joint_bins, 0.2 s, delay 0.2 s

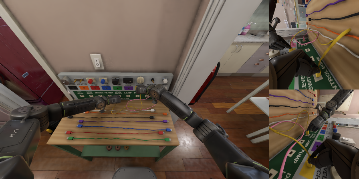R joints 42 26 -50 91 47 -42 -62, 618 -40 964, 77 0 -64, 1 100 0, 0, tips 15 30 105, 15 44 106, 6 38 53, -8 35 47, -19 35 42. L joints 65 42 -101 80 76 -1 -66, 610 141 866, 77 0 -64, 1 100 1, 0, tips 14 -33 105, 14 -46 106, 6 -37 53, -8 -34 48, -18 -34 44. Torso joints 790. Base. Head 0 45. Camera 125 1 1463, 71 0 -70, 0 -100 0

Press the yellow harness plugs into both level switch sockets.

128 128 128 127 129 128 127 0 128 128 128 128 128 128 128 128 128 128 128 128 128 128 128 140 119 105 119 121 140 151 0 128 128 128 128 128 128 128 128 128 128 128 128 128 128 128 128 128 128 128 128 128
